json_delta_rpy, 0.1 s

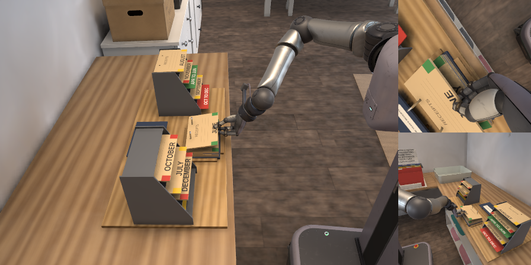R 541 -137 832, 97 9 -23, -22 -12 -97, 0, tips 14 33 104, 19 45 105, 5 44 104, -9 32 49. Base. Camera 433 758 1561, 15 -76 -64, -99 -14 -6

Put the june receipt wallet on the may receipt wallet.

{"arm": {"position": {"x": -0.6, "y": 0.0, "z": -0.3}, "grip": 0.01}}
